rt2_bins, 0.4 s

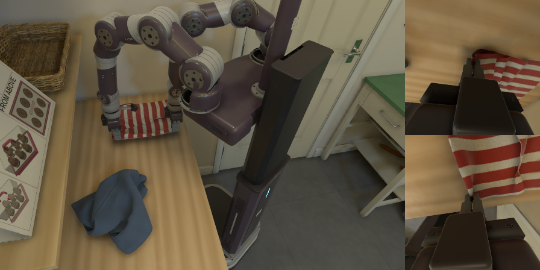R 272 98 884, 1 1 -100, 84 -55 0, 8. L 406 312 884, -1 0 -100, 84 -55 0, 7. Base. Camera -371 703 1755, 43 -55 -72, -73 -68 7

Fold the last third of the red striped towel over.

0 138 121 157 128 128 128 242 137 121 158 128 128 128 243 128 128 128
